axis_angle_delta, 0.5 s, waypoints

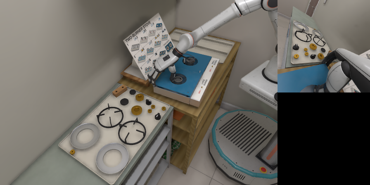R 465 571 87, 4 8 -100, 37 92 9, 91, tips 22 10 177, 34 121 178, 8 123 178, -14 61 80, -31 59 72. Base. Camera -246 1172 942, 61 -36 -71, -58 -81 -8

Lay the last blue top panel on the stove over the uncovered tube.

position: -0.1 -0.2 -0.6; rotation: -0.88 0.47 0.04 0.6; gripper: 7.6; thumb: 0.1 4.4 -0.6; index: -0.3 -2.4 -0.2; middle: 0.1 -2.3 -0.3; ring: 0.0 0.0 0.0; little: 0.1 0.0 0.0
base: 0.0 0.0 0.0
